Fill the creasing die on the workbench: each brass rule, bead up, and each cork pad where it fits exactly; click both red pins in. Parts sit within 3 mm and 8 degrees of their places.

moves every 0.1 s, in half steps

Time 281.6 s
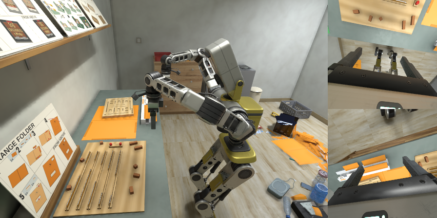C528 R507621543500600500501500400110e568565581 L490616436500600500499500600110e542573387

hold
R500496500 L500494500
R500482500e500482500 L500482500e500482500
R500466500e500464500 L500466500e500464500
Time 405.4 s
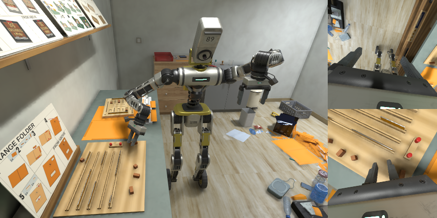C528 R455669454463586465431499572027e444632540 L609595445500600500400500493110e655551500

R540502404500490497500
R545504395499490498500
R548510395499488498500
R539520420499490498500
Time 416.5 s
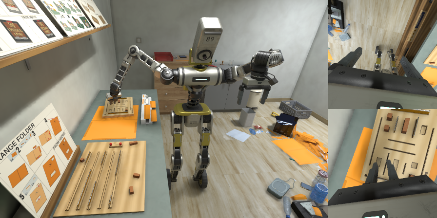C528 R399666579469586540579500561025e452561579 L609595445500600500400500493110e655551500

R535494388500470500500
R535492388500470500500
R536492386500470500500
R536492386500470500500e484508479
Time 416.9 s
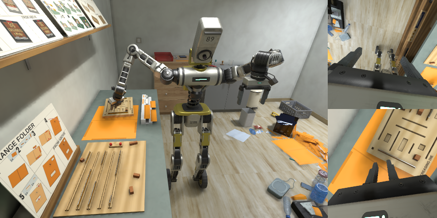C528 R406664554460586533564500577025e450558574 L609595445500600500400500493110e655551500

R535494388500468500500e480516477
R535494388501468502500e477520473
R536494386501470502500
R538492385500470500500
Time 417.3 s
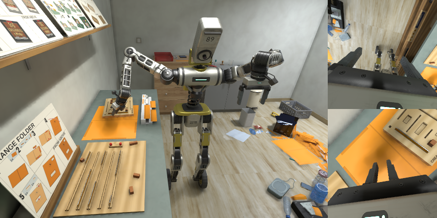C528 R414662530453585523544500590025e445563568 L609595445500600500400500493110e655551500

R539492387500470500500
R538492388500468500500
R536494386501468502500
R538494385500470503500
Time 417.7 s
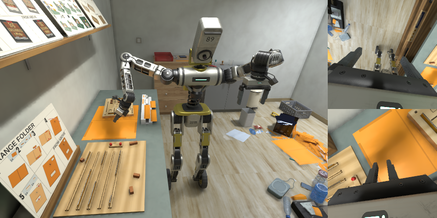C528 R422661506448585513522499597025e439570558 L609595445500600500400500493110e655551500

R538492385498470501500
R538492385498468501500
R538492385500468500500
R538492385500470500500
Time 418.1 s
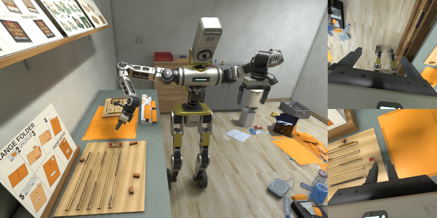C528 R430659481447585500500499600025e434583544 L609595445500600500400500493110e655551500

R538492385498470501500
R539492387500468503500
R539492387500468503500
R540494391498470501500e516554429
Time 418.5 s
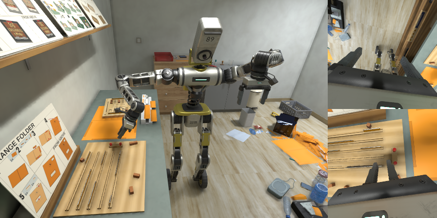C528 R439657457447584488477499597025e435599529 L609595445500600500400500493110e655551500

R533494409498476501500
R523494432498482501500
R514498462498490501500
R507498482497494500500
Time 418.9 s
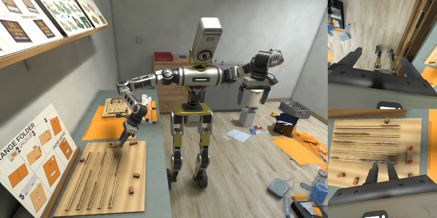C528 R443657444448584482466499594025e438605518 L609595445500600500400500493110e655551500

R501498494
R500500497
hold
R500500500
hold
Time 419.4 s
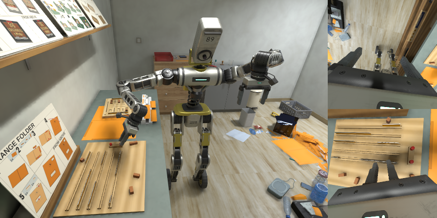C528 R443656444449584481465500594025e439605518 L609595445500600500400500493110e655552500

hold
hold
Re503514500
Re504524502
Re505530504
